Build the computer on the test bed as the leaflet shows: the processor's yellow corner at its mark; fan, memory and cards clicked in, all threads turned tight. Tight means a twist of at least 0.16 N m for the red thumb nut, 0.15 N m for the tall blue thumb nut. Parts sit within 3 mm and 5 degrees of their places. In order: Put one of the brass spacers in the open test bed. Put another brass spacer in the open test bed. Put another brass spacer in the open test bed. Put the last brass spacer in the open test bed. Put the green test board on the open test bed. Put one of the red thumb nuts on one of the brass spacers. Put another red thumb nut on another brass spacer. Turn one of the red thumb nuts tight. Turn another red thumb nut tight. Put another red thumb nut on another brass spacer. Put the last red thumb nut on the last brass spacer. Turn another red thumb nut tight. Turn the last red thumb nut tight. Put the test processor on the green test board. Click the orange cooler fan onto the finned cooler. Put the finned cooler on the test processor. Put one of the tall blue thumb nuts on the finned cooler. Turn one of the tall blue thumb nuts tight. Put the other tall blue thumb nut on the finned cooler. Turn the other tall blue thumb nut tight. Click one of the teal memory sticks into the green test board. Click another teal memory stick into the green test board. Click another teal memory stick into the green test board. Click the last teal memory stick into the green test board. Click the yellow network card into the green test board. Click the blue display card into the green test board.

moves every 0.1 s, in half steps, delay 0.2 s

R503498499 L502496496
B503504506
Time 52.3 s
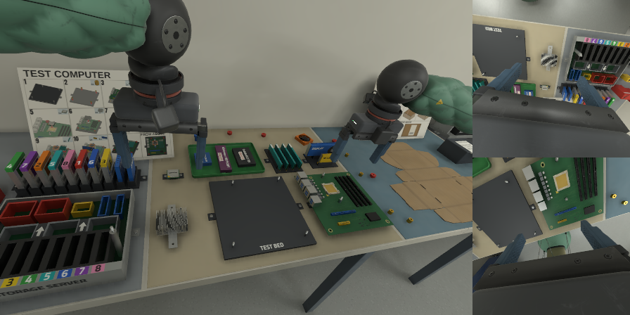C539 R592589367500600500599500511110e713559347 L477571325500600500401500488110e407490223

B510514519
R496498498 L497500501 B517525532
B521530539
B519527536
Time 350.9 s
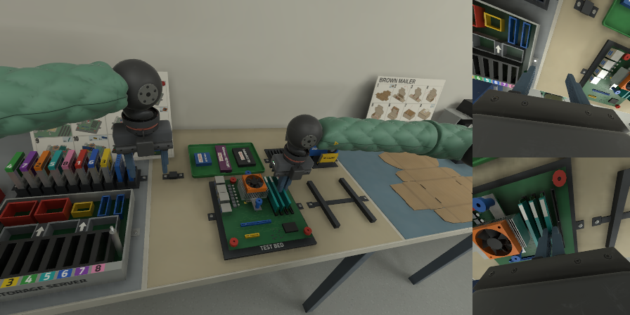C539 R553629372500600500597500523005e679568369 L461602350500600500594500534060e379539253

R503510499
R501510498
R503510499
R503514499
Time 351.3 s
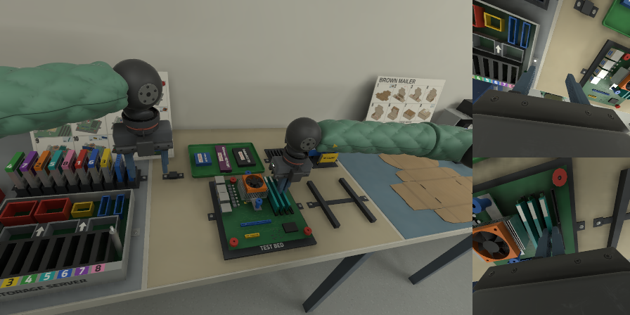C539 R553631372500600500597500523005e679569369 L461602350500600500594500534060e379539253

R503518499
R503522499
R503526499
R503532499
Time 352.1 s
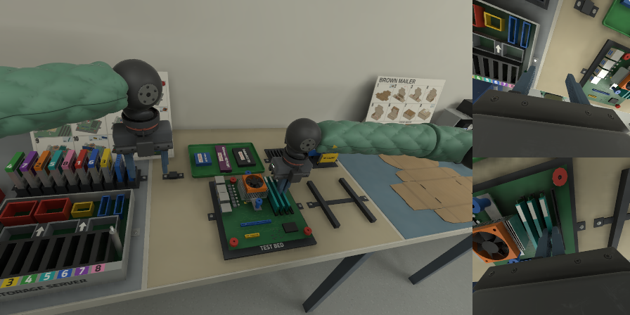C539 R553631371500600500597500523005e679570369 L461602349500600500594500534060e379539254

hold
hold
hold
R503496499
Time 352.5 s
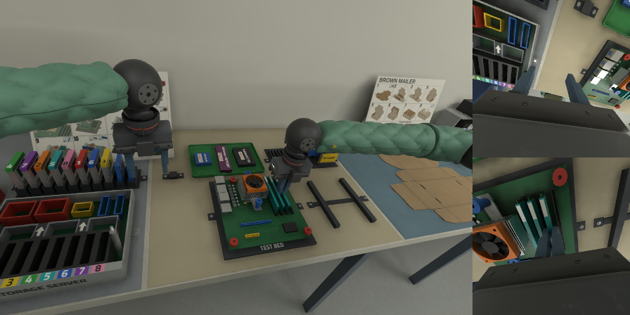C539 R553631371500600500597500523005e679570369 L461602350500600500594500534060e379539254

R503494499
hold
hold
R504496497
hold
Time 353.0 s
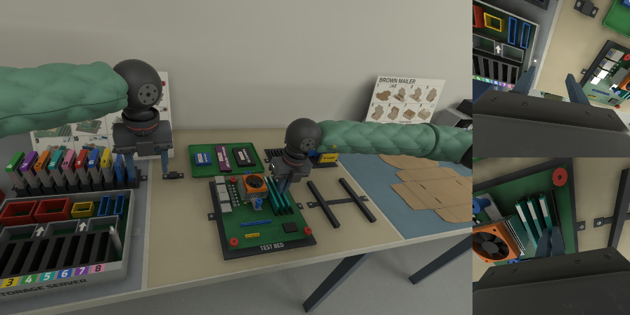C539 R553631371500600500597500523005e679570369 L461602350500600500594500534060e379539253

hold
hold
R503496499500500500510
R503496499500500500505
R504494500
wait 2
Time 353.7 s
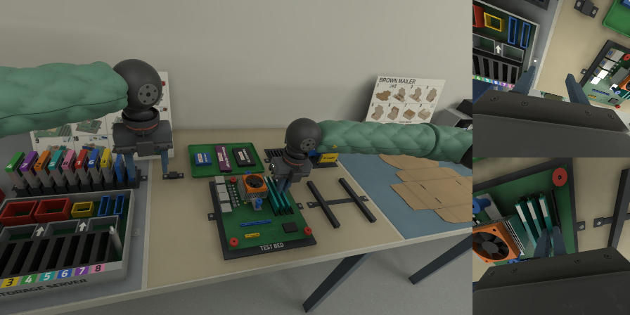C539 R554631372500600500597500523015e680570368 L461602350500600500594500534060e379539253

hold
hold
R504484502
R505466507
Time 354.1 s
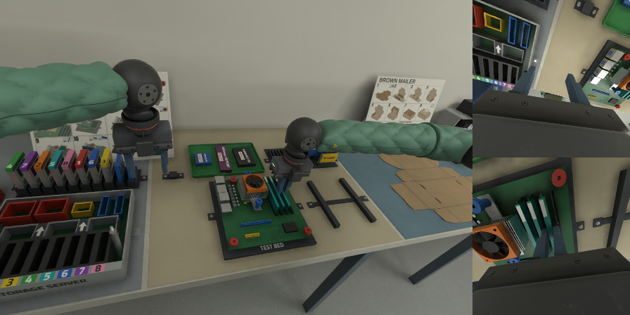C539 R554631372500600500597500523010e680570369 L460602350500600500594500534060e379539253

R520460540
R541464581
R554480608
R558490621500502500508
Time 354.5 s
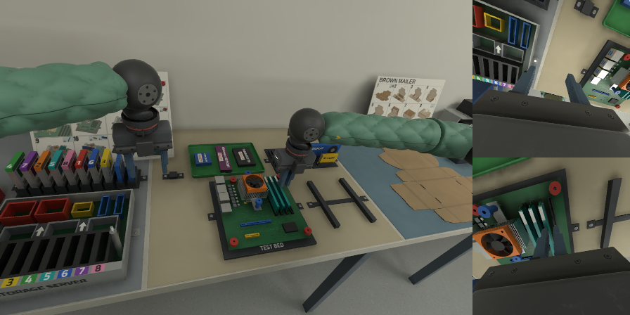C539 R556625377500600500597500523010e681567368 L460602350500600500594500534060e379539253

R559496624e515498492
R556498620503500499500e509494496
R557500623
R555504618
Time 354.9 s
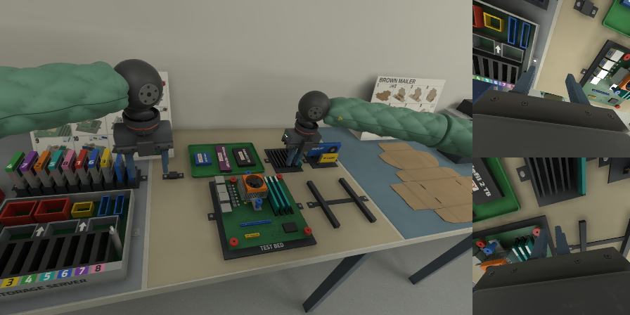C539 R567624402500600499598500522018e687566365 L461602350500600500594500534060e379539253

R548514601
R536526573
R520530543
R509526516
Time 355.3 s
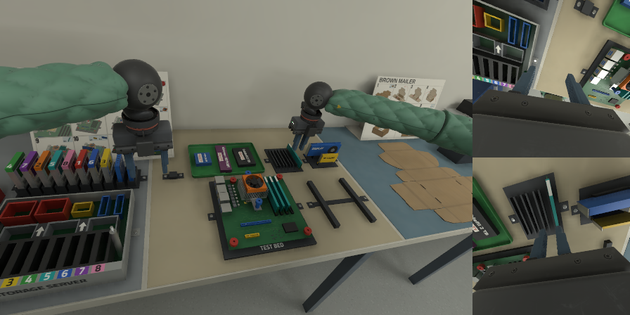C539 R577626425500600500597500522018e689566364 L461602350500600500594500534060e379539253

R503516504
hold
hold
hold
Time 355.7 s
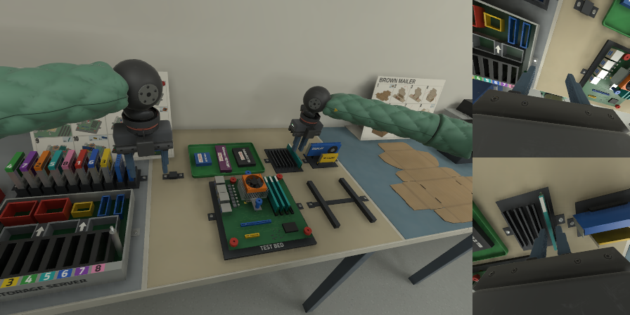C539 R579631429500600500597500522018e688568365 L461602350500600500594500534060e379539253

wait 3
R500506500
R498516499
R498524499
R500522500
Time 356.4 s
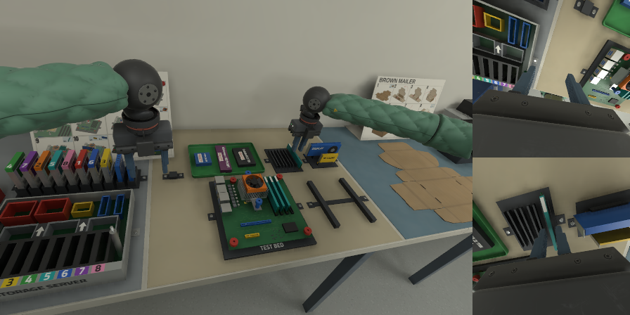C539 R579632429500600501597500522018e688568365 L461602350500600500594500534060e379539253

R503516499
R504508497
R504502497
hold
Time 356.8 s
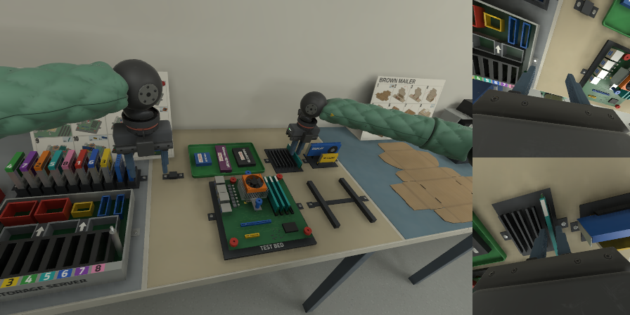C539 R578636429500600500597500522018e687571365 L461602350500600500594500534060e379539253

R501498498500498500482
hold
hold
hold
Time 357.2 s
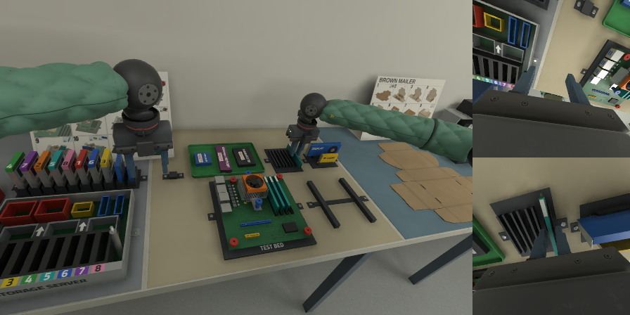C539 R578637429500600500597499523018e687571365 L461602350500600500594500534060e379539253

hold
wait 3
R503478499
R501460494
R492444468e495476504
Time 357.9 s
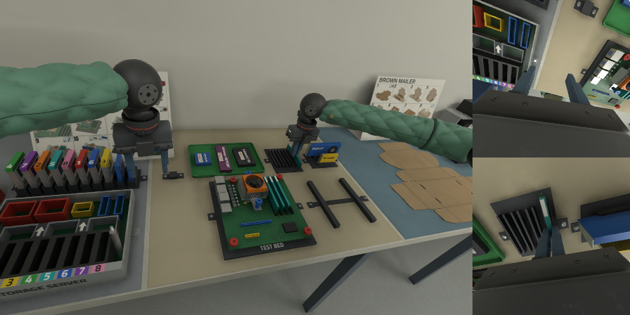C539 R578637429500600500597500523005e687571365 L461602350500600500594500534060e379539253

R479440437
R468448411
R462466393
R459478385
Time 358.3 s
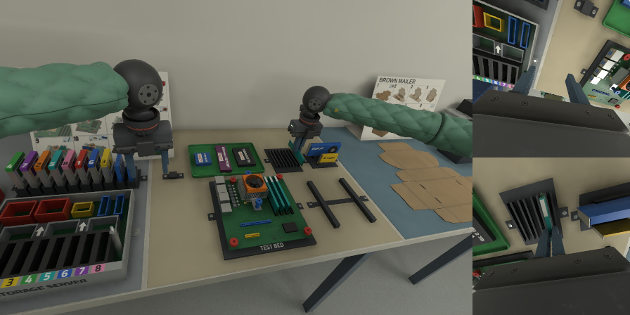C539 R576628423500600501597499523005e689566364 L461602350500600500594500534060e379539253

R457482384
R458482383
R458484383e476498512
R459488385e475500514
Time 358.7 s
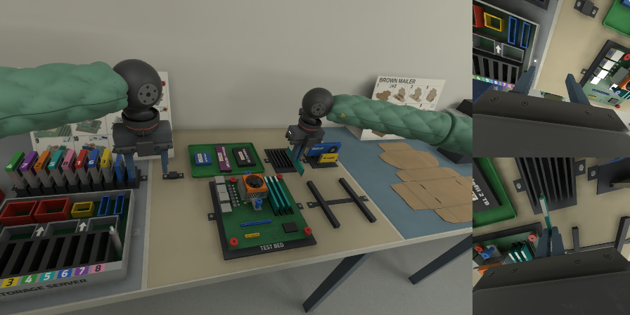C539 R568622401501600501597499523005e689565364 L461602350500600500594500534060e379539253

R462496393e469504515
R474518425e476520512
R487532461e487522507
R499538486
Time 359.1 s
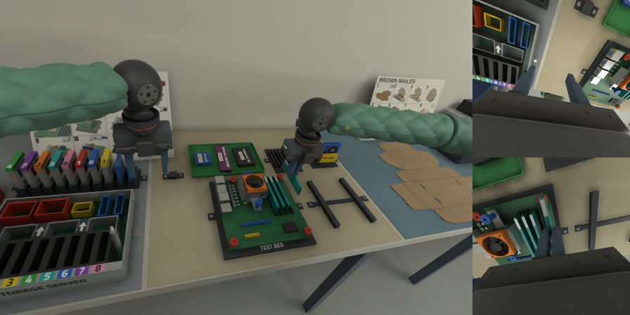C539 R560621378501600501597499523005e685564366 L461602350500600500594500534060e379539253

R503528495
R503512499
hold
hold
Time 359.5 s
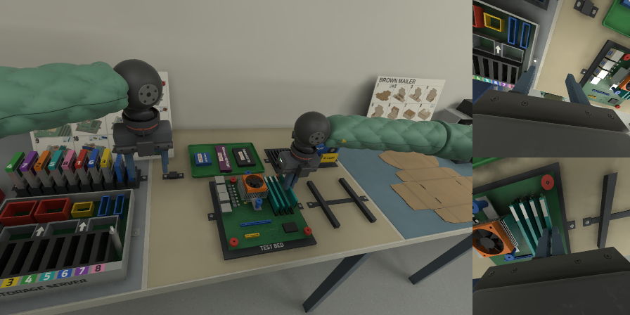C539 R558627373500600500597499523005e684568367 L461602350500600500594500534060e379539254

hold
hold
hold
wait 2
R501498498
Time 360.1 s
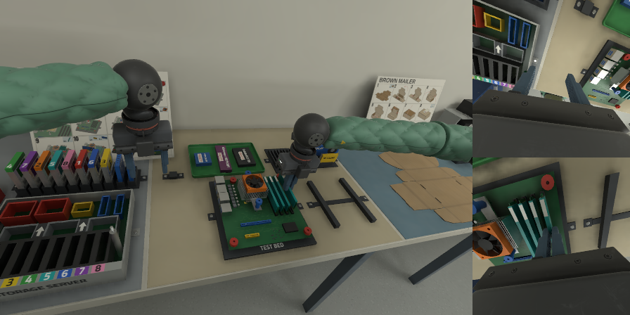C539 R558628373500600500597499523005e684568367 L461602350500600500594500534060e379539253

R499500497
R500502496
R502504496
R501506498
R501508498
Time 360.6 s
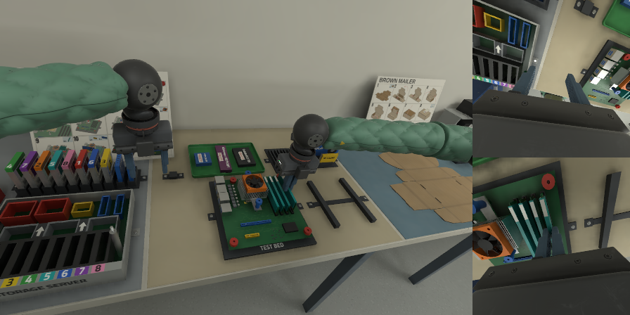C539 R558629373500600501597499523005e683568367 L461602350500600500594500534060e379539253

R503508499
R503510499
R503510499
R503510499
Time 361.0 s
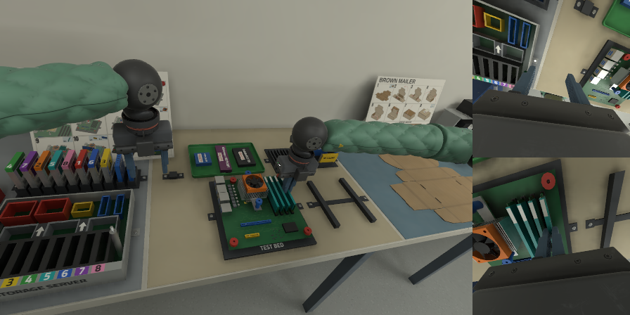C539 R558631373500600500597500523005e683569367 L461602350500600500594500534060e379539253

R503516499
R503520499
R503526499
R503530499
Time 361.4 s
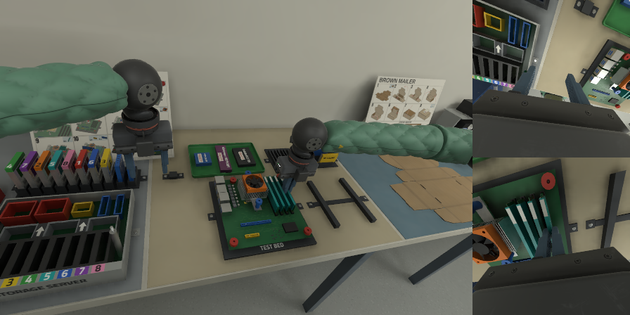C539 R558631373500600501597500523005e683570367 L461602350500600500594500534060e379539254

R503534499
R503538499
R502500501 L502498501
hold
